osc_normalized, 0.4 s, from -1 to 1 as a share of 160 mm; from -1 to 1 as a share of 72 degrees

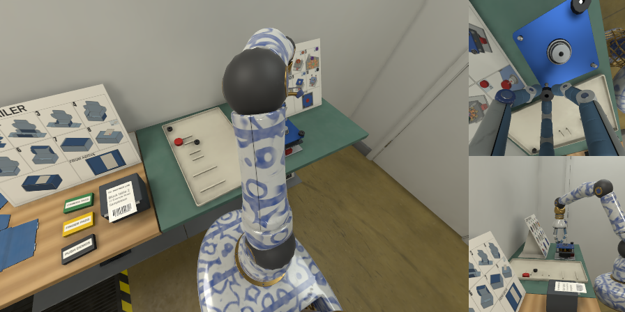R 435 -245 124, 0 0 -100, -56 83 0, 19, tips 0 -18 146, 15 8 146, -15 9 146. Base. Camera 6 118 613, 54 -27 -80, -45 -89 0

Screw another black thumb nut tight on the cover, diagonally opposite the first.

[0.001, 0.000, -0.028, 0.000, 0.000, -0.063, 0.94, 0.000, 0.000, 0.000, 0.000, 0.000, 0.000, 0.000, 0.000, 0.000, 0.000, 0.000, 0.000]
